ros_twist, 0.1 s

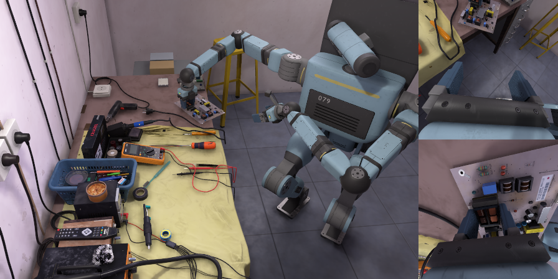R 308 -723 24, -1 0 -100, -98 22 1, 43. L 263 -296 131, -9 -84 -53, -99 10 0, 90. Camera 1472 334 1065, -61 -47 -63, -63 78 2

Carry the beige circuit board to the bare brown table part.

right_twist: {linear: {x: 0.114, y: -0.142, z: -0.001}, angular: {x: 0.02, y: -0.05, z: 0.82}}
right_gripper: {position: 0.033}
left_twist: {linear: {x: 0.000, y: 0.000, z: 0.000}, angular: {x: 0.00, y: 0.00, z: 0.00}}
left_gripper: {position: 0.090}
